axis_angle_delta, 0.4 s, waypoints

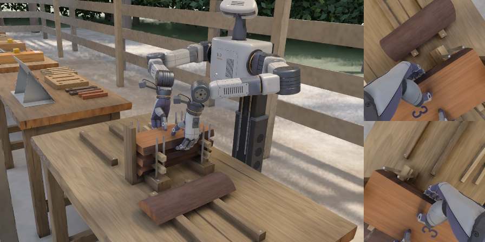R 610 146 158, 19 73 -65, 5 -67 -74, 37, tips 15 23 124, 22 79 125, 4 72 126, -13 73 121, -28 82 109. L 611 245 158, 16 -72 -67, -8 -69 72, 37, tips 16 -23 124, 21 -78 125, 4 -72 125, -12 -72 122, -28 -79 109. Base. Camera 1320 1205 688, -57 -74 -35, -80 60 3

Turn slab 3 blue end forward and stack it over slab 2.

right position: -0.1 -2.6 1.1; rotation: -0.94 -0.06 0.35 1.6; gripper: 5.2; thumb: 0.0 -1.1 0.0; index: 0.0 0.9 0.0; middle: 0.0 1.0 -0.1; ring: 0.0 0.8 0.0; little: 0.1 0.5 0.0
left position: -0.1 2.0 1.6; rotation: 0.95 -0.22 -0.24 2.1; gripper: 5.3; thumb: 0.0 1.1 0.0; index: 0.0 -0.8 0.0; middle: 0.0 -0.9 0.0; ring: 0.0 -0.8 0.0; little: 0.0 -0.7 0.0
base: 0.0 0.0 0.0
